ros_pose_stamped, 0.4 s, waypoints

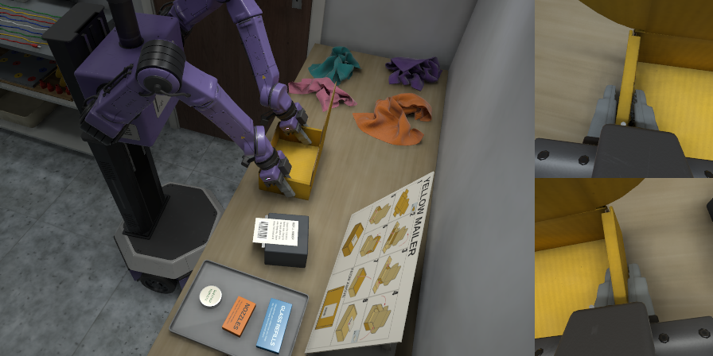R 550 -170 826, 53 -3 -85, -5 -100 0, 13. L 565 63 827, 55 9 -83, -6 -99 -16, 21. Base. Camera 634 -915 1766, -13 63 -76, 98 22 1
right_pose: {position: {x: 0.5500, y: -0.1703, z: 0.8258}, orientation: {x: 0.961, y: -0.026, z: 0.276, w: 0.006}}
right_gripper: {position: 0.0134}
left_pose: {position: {x: 0.5651, y: 0.0627, z: 0.8268}, orientation: {x: -0.955, y: 0.053, z: -0.285, w: 0.065}}
left_gripper: {position: 0.0205}
base: {forward: 0.0000, left: 0.0000, turn_left: 0.000}

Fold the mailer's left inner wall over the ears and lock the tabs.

right_pose: {position: {x: 0.5523, y: -0.1702, z: 0.8237}, orientation: {x: 0.961, y: -0.026, z: 0.276, w: 0.006}}
right_gripper: {position: 0.0089}
left_pose: {position: {x: 0.5674, y: 0.0628, z: 0.8246}, orientation: {x: -0.955, y: 0.054, z: -0.285, w: 0.065}}
left_gripper: {position: 0.0188}
